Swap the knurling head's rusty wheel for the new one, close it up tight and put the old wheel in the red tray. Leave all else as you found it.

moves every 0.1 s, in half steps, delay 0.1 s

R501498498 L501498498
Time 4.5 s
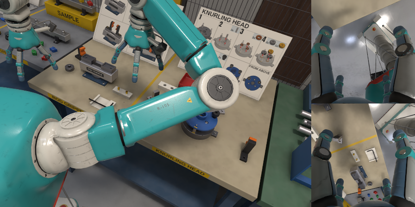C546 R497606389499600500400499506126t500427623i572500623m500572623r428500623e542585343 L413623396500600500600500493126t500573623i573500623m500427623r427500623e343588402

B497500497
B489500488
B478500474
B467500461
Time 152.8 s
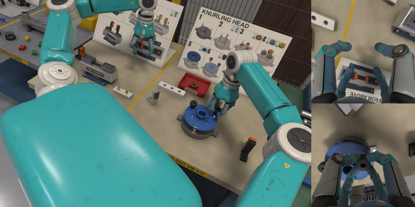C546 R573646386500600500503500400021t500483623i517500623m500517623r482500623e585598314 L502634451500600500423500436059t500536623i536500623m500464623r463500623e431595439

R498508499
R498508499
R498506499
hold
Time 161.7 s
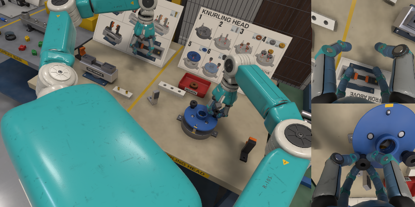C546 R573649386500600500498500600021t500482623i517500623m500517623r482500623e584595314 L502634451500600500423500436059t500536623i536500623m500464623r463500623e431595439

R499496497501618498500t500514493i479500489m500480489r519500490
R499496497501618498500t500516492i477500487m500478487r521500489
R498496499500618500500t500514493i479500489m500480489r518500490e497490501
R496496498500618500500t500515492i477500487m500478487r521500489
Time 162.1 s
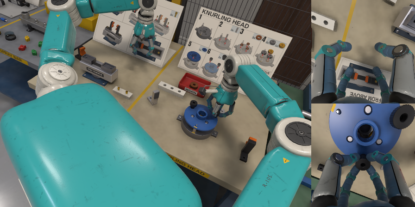C546 R573649386500600499583500556021t500482623i517500623m500517623r483500623e584592314 L502634451500600500423500436059t500536623i536500623m500464623r463500623e431595439

R496496498501618498500t500512494i482500491m500482491r516500492
R496496498500618500500e496490500
R496496498500618500500t500514493i479500489m500480489r518500490
R496496498500618500500t500512495i482500491m500482491r516500492e493484501
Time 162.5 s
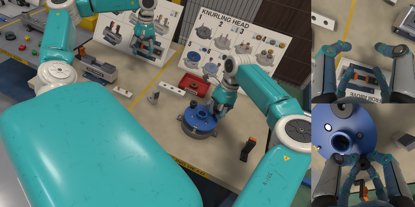C546 R573649386500600500598500481021t500482623i517500623m500517623r482500623e583590314 L502634451500600500423500436059t500536623i536500623m500464623r463500623e431595439

R496496498500618500500t500514493i479500489m500480489r519500490
R496496498500610500500t500515492i477500487m500477487r521500488
R496496498500570500500t500517491i475500485m500475485r523500487
hold
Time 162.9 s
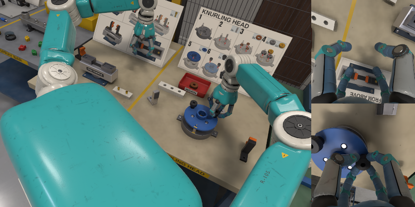C546 R573649386500600500553500415021t500483623i517500623m500517623r483500623e582587314 L502634451500600500423500436059t500536623i536500623m500464623r463500623e431595439

hold
hold
Rt500509496i486500494m500487494r512500495
R498496499500490500500t500501500i499500500m500499500r501500500
R498496499500450500500t500498500i501500500m500501500r499500500
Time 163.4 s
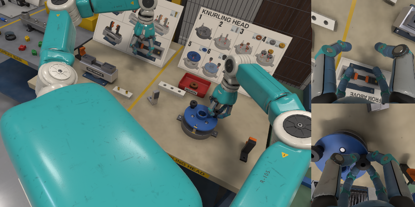C546 R573649386500600500552500414022t500482623i518500624m500518624r482500623e582587314 L502634451500600500423500436059t500536623i536500623m500464623r463500623e431595439

R498496499500406500500t500497500i503500500m500502500r498500500e501506503
R498498499500386500500t500496499i503500499m500503499r497500499
R498496499500382500500t500495499i506500499m500506499r494500499
R499498497500382500500t500496500m500506499r494500500
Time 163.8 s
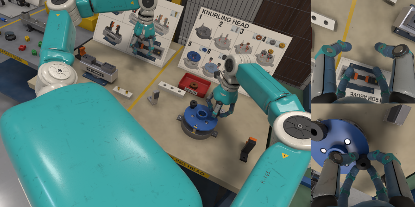C546 R573649386500600500597500476030t500478623i522500623m500521623r479500623e583590314 L502634451500600500423500436059t500536623i536500623m500464623r463500623e431595439

R499498497500382500500i503500500m500504500r496500501e504510500
R498496499500382500500
R498496499500382500500
R501498498499382502500e502508501
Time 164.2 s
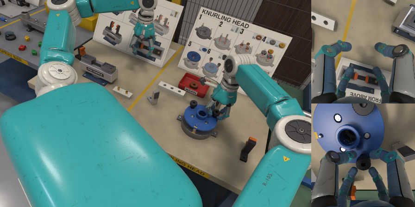C546 R573649386501600500586500551036t500475623i525500623m500525623r475500623e584593314 L502634451500600500423500436059t500536623i536500623m500464623r463500623e431595439

R501496498499382502500m500499500
R498494499500382500500
R498498499500382500500
R498498499500382500500e502508501
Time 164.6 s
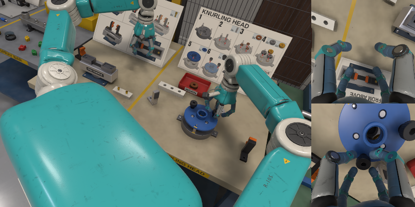C546 R573649386500600500503500600036t500475623i525500623m500525623r475500623e585595314 L502634451500600500423500436059t500536623i536500623m500464623r463500623e431595439

R498498499500382500500
R498496499500382500500
R498498499499382502500e500508500
R500496500499382502500
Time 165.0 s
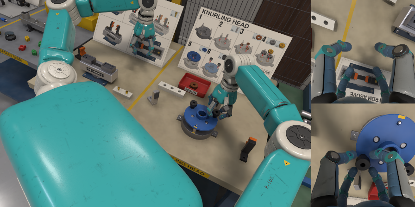C546 R573649386500600500432500573036t500475623i525500623m500524623r475500623e585596314 L502634451500600500423500436059t500536623i536500623m500464623r463500623e431595439

R499494497500382500500
R499496497500382500500e502502496
R499498497500382500500
R498496499500382500500
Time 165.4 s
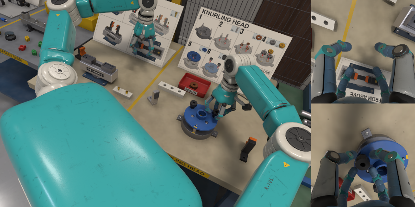C546 R573649386500600499400500493036t500475623i525500623m500524623r475500623e585597314 L502634451500600500423500436059t500536623i536500623m500464623r463500623e431595439

R498498499499382502500e499506502
R498496499499382502500
R498496499502382501500
R498498499502382501500e504504500
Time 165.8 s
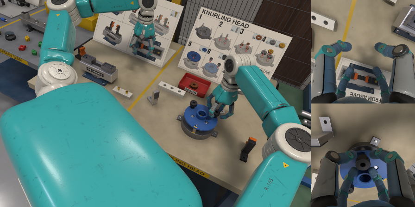C546 R573649386500600499443499418036t500475623i525500623m500524623r475500623e585599315 L502634451500600500423500436059t500536623i536500623m500464623r463500623e431595439

R501496498500390500500
R501494498500432500500
R498496499500476500500
R498498499
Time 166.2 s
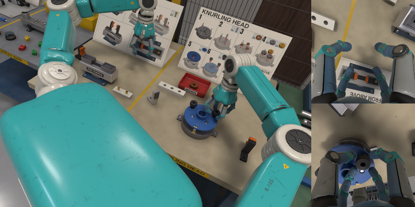C546 R573649386500600499503499400036t500475623i525500623m500524623r475500623e585599315 L502634451500600500423500436059t500536623i536500623m500464623r463500623e431595439

hold
Rt500504500i496500500m500496500r505500500
Rt500505500i495500500m500495500r506500500
R498498499500502500500t500505500i495500500r506500500
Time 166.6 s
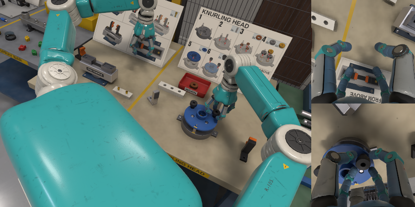C546 R573649386500600499503499400029t500479623i522500623m500521623r479500624e585599315 L502634451500600500423500436059t500536623i536500623m500464623r463500623e431595439

Rt500505500i495500500m500495500r506500500
R499496497500510500500t500505500i495500500m500495500r506500500
R499496497500550500500t500503500i494500500m500495500r506500500
R499498497501592498500t500504498i493500497m500494497r507500496e501492498 Le500500500
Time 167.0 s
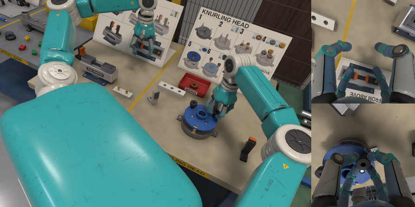C546 R573649386500600499486499401024t500481624i519500624m500519624r482500625e585599315 L502634451500600500423500436059t500536623i536500623m500464623r463500623e431595439

R498498499501610498500t500511494i484500492m500485492r516500491
R498498499500616500500t500517490i477500485m500478486r524500484
R499496497500618500500t500517490i476500485m500477486r525500485
R499496497500618500500e498490499 Le500498500
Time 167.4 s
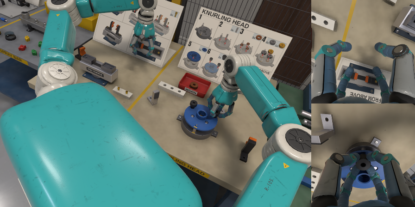C546 R573649386500600500416500446021t500483623i517500623m500517622r483500623e585599314 L502634451500600500423500436059t500536623i536500623m500464623r463500623e431595439

R499496497501618498500t500516491m500478487r524500486
R499496497501620498500
R498496499500620500500
R498494499500618500500e497492503
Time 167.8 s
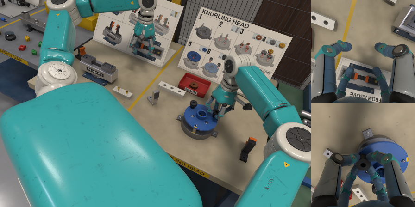C546 R573649386500600500405500532021t500483623i517500623m500517622r483500623e585597314 L502634451500600500423500436059t500536623i536500623m500464623r463500623e431594439

R499494497500618500500
R498496499500618500500e498490499
R498496499500618500500
R496496498499618497500
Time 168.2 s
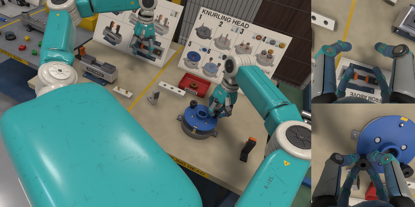C546 R573649386500600500465500594021t500483623i517500623m500517622r483500623e585595314 L502634451500600500423500436059t500536623i536500623m500464623r463500623e431594439

R498496499499618497500e496490500
R498496499500618500500
R498494499502618501500
R498496499501618498500e496486498
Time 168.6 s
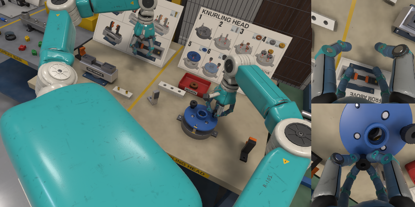C546 R573649386500600500560500580021t500483623i517500623m500517622r483500623e584594314 L502634451500600500423500436059t500536623i536500623m500464623r463500623e431595439

R496496498501618498500
R498496499500618500500
R498496499500618500500
R498496499500620500500e496486500
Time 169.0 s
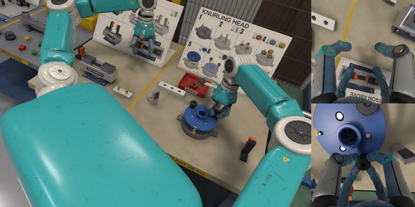C546 R573649386500600499599500515021t500483623i517500623m500517622r483500623e584592314 L502634451500600500423500436059t500536623i536500623m500464623r463500623e431595439

R498496499501620498500
R498496499501618498500
R498496499500618500500e493484501
R498496499500610500500
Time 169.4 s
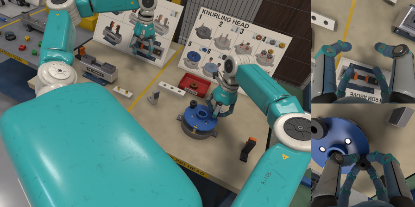C546 R573649386500600500566500425021t500483623i517500623m500517622r483500623e582588314 L502634451500600500423500436059t500536623i536500623m500464623r463500623e431594439

R498494499500568500500
R498496499500524500500
hold
hold
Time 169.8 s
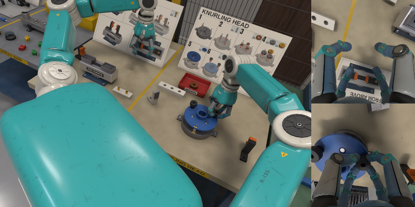C546 R573649386500600500549500413021t500483623i517500623m500517622r483500623e582587314 L502634451500600500423500436059t500536623i536500623m500464623r463500623e431594439

Rt500512494i482499491m500483491r519499490
R498496499500490500500t500504498i494500497m500494497r507500497
R499496497500450500500t500499500i501500500m500501500r499500500
R499496497500408500500t500498500i502500500m500502500r498500500
R498496499500388500500t500497500i503500500m500503500r497500500
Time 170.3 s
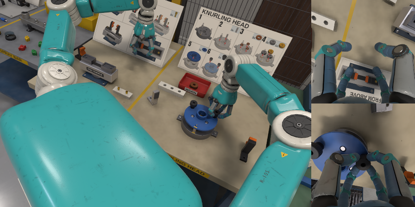C546 R573649386500600499577500436025t500481623i519500623m500519623r481500624e583589314 L502634451500600500423500436059t500536623i536500623m500464623r463500623e431595439

R498496499500382500500t500496500i504500500m500504500r496500500e503508499
R499498497500382500500t500495500i505500500m500505500r494500500
R499496497499382502500r496500500
R498498499499382502500i502500500
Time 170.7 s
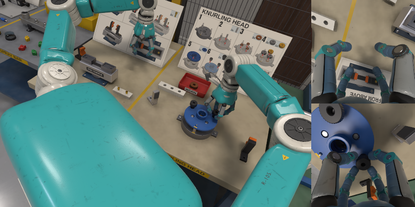C546 R573649386501600500600500509033t500477623i523500623m500523623r477500623e584592314 L502634451500600500423500436059t500536623i536500623m500464623r463500623e431595439

R498498499500382500500e502508501
R498496499500382500500
R500494500500382500500
R499498497499382502500e503508499
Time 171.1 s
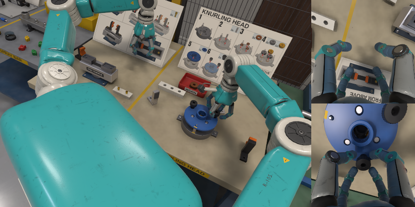C546 R573649386501600499556500583036t500475623i525500623m500525623r476500623e584594314 L502634451500600500423500436059t500536623i536500623m500464623r463500623e431595439

R499498497499382502500
R498496499500382500500
R498496499500382500500e500504500
R498498499500382500500
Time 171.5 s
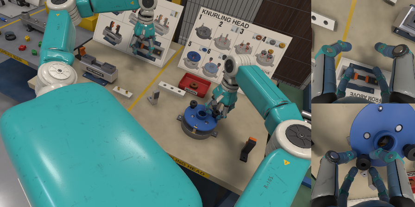C546 R573649386500600499471501596036t500475623i525500623m500525623r476500623e585595314 L502634451500600500423500436059t500536623i536500623m500464623r463500623e431595439

R498496499499382502500
R498494499499382502500
R498496499500382500500e502504496
R499498497500382500500
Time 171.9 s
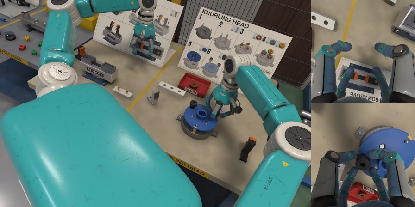C546 R573649386500600499404500526036t500475623i525500623m500525623r476500623e585597314 L502634451500600500423500436059t500536623i536500623m500464623r463500623e431595439

R501498498500382500500
R498498499499382502500e500506500
R498496499499382502500
R498496499502382501500
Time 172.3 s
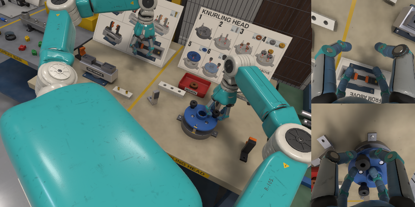C546 R573649386500600499419499442036t500475623i525500623m500525623r476500623e585598315 L502634451500600500423500436059t500536623i536500623m500464623r463500623e431594439

R499498497502382501500e503502499 Le498500499
R501496498500382500500
R498494499500390500500
R498496499500430500500
